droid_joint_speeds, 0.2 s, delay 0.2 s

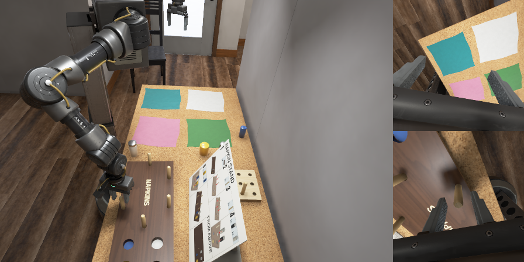R joints 95 145 -145 104 -40 -15 -11, -99 -572 101, 0 0 -100, -82 58 0, 42. L joints 128 43 -119 129 -72 20 -152, 419 290 447, 0 0 -100, 57 -82 0, 110. Torso joints 931. Base. Camera -81 -1175 934, 32 69 -65, 92 -37 6

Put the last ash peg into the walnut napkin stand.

[-0.27, -0.21, 0.10, 0.51, 0.04, -0.22, 0.51, 0.62, -0.01, -0.01, 0.00, 0.00, 0.01, -0.01, 0.01, 0.00, 0.005, 0.000, 0.000, 0.00]
